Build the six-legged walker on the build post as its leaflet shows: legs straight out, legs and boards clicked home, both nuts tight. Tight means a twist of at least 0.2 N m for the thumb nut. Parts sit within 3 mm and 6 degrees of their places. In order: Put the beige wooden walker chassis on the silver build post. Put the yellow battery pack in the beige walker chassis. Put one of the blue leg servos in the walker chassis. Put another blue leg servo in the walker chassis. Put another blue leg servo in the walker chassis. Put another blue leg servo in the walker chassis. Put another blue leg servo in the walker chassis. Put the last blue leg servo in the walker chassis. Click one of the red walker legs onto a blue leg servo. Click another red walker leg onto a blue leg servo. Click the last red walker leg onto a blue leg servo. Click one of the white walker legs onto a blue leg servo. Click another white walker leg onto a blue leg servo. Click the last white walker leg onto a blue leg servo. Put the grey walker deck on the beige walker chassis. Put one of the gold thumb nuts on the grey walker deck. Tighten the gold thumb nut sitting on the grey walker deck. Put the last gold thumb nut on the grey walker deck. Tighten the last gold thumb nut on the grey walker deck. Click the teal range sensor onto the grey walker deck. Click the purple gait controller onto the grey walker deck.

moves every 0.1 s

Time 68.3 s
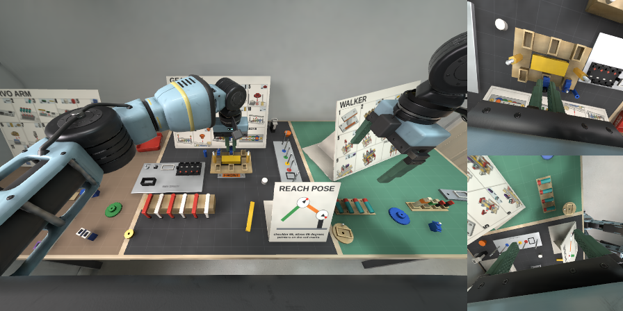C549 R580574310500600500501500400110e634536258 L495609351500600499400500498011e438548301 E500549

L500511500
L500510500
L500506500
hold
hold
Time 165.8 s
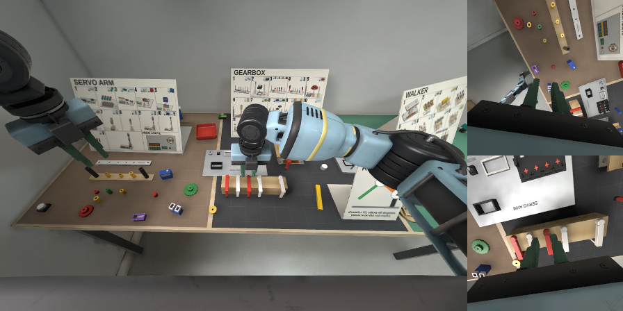C549 R511611324500600500600500500024e582558297 L416573309500600500560500580024e362539258 E500549

R501504500500501500500e501498500
R502508499500502500500
R502511499500502500500
R502514500500502500500
R501512500
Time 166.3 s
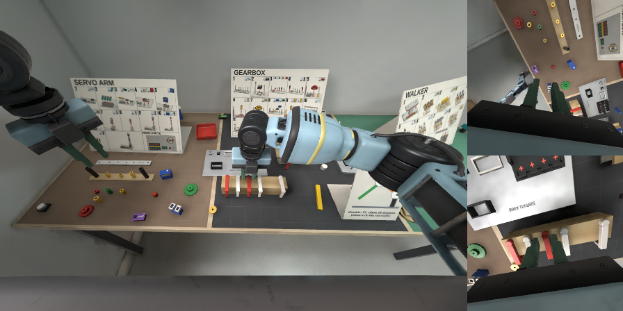C549 R511616324500600500600500497024e583560297 L416573309500600500560500580024e362539258 E500549

R501508500
R500504500
R500501500
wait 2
R500500500500500500483
hold
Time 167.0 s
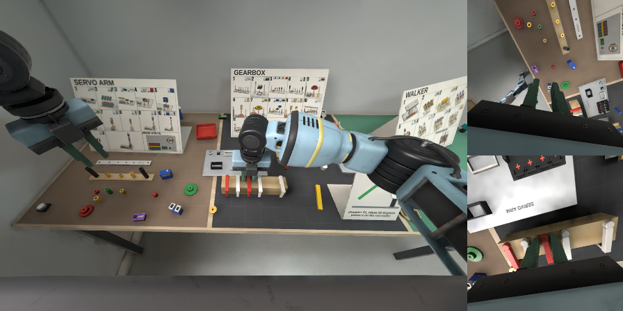C549 R511618324500600500600500497023e583561296 L416573309500600500560500580024e362539258 E500549

hold
hold
R500498500
R500494500
R500486500
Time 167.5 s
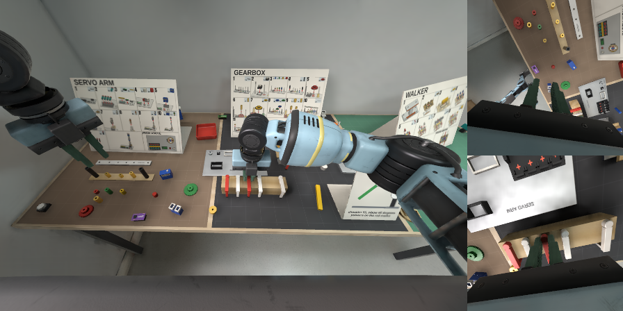C549 R511617324500600500600500497013e583560296 L416573309500600500560500580024e362539258 E500549

R500476500
R500466500
R502458501
R508459503
R517467506
